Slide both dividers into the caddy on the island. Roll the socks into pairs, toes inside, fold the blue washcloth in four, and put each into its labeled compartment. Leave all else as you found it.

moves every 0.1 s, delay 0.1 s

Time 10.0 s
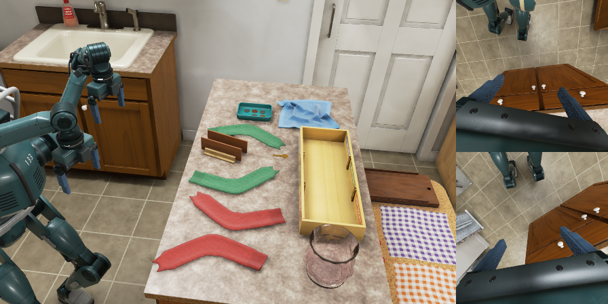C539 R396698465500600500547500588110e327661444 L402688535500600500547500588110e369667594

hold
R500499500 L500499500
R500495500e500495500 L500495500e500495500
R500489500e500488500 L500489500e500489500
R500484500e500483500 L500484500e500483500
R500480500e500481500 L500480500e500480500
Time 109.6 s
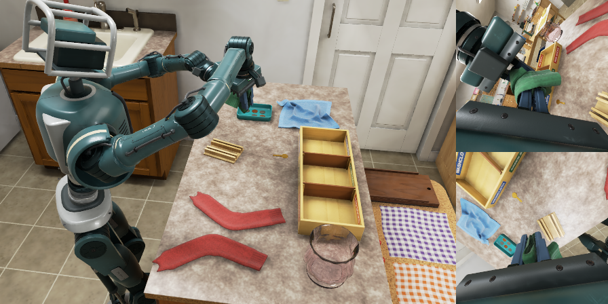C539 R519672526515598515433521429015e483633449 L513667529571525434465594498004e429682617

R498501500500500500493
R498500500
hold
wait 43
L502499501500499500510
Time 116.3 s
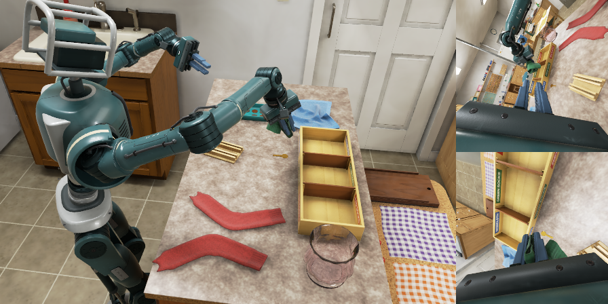C539 R555686507542590509415542468010e486639442 L485657555571525434465594497013e399680637

R547517474503518491500
R547516475503518491500
R546516475503518491500
R544515476503517492500
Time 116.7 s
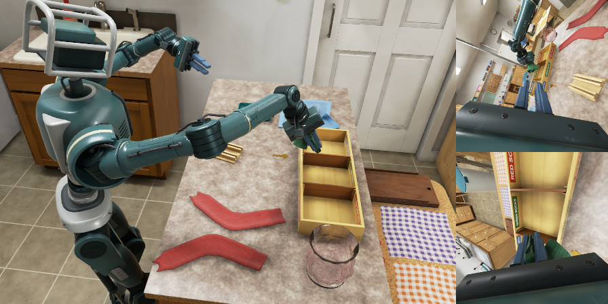C539 R575693495554584501416554493010e489645444 L485657555571525434465594497013e399680637

R536513481502514493500
R527509486502511494500
R514504493
R504501498
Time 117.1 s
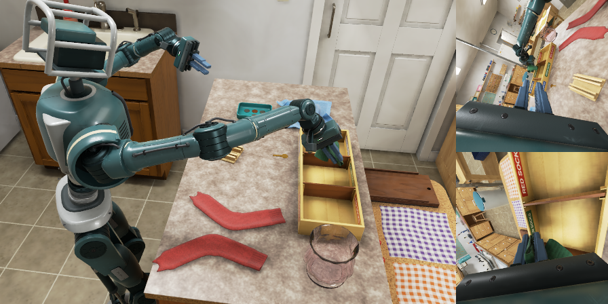C539 R589698487561579492422561511010e492652451 L485657555571525434465594497013e399680637

hold
hold
hold
hold
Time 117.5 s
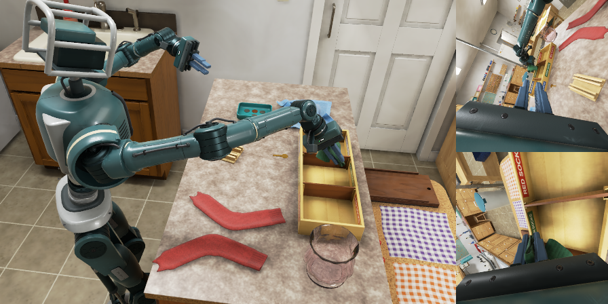C539 R589698487561579492422562511010e492652451 L485657555571525434465594497013e399680637

hold
R501500501
hold
R500500501
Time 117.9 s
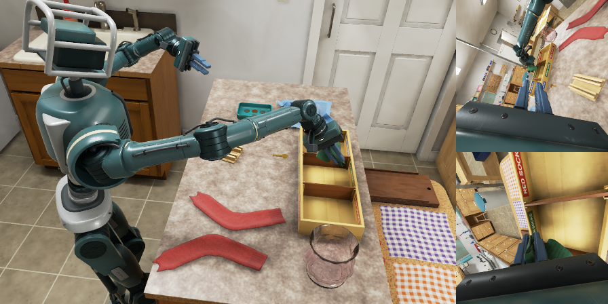C539 R589698487561579492422561510010e492652452 L485657555571525434465594497013e399680637

hold
hold
hold
R504508496
R507517493
